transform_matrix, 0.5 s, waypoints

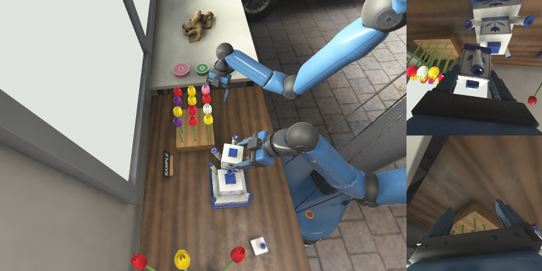R 426 -508 823, 22 13 -97, -66 75 -5, 94. L 497 -106 981, 53 -33 -79, 52 85 0, 68. Base. Camera 665 121 1618, -11 -48 -87, -94 33 -7
right matrix: -0.721 -0.655 0.224 0.426 -0.644 0.754 0.133 -0.508 -0.256 -0.049 -0.966 0.823; gripper: 0.094
left matrix: -0.670 0.524 0.525 0.497 0.411 0.852 -0.325 -0.106 -0.618 -0.002 -0.786 0.981; gripper: 0.068
base: 0.000 0.000 0.000

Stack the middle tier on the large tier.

right matrix: -0.721 -0.655 0.224 0.426 -0.644 0.754 0.132 -0.508 -0.255 -0.049 -0.966 0.823
left matrix: -0.756 0.275 0.594 0.516 0.212 0.961 -0.175 -0.065 -0.619 -0.006 -0.785 0.973; gripper: 0.058
